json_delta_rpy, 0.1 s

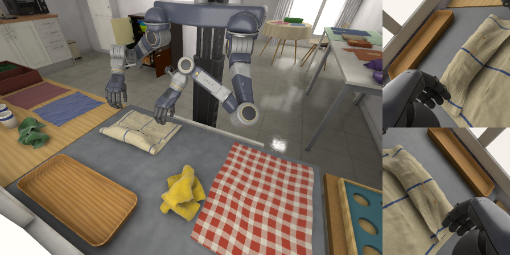R 372 -252 903, 0 0 -100, 93 36 0, 48, tips 15 15 124, 21 79 125, 4 78 125, -12 79 122, -28 81 109. L 372 0 903, 0 0 -100, -92 38 0, 48, tips 15 -15 124, 21 -78 125, 4 -78 125, -13 -79 121, -28 -81 109. Base. Camera 880 383 1364, -69 -34 -64, -46 89 1

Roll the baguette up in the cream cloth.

{"right": {"position": {"x": -9.9, "y": 1.3, "z": -5.6}, "rotation": {"roll": 0.0, "pitch": 0.0, "yaw": 6.7}}, "left": {"position": {"x": -10.8, "y": -1.9, "z": -5.5}, "rotation": {"roll": 0.1, "pitch": -0.1, "yaw": -6.6}, "grip": 0.51}}
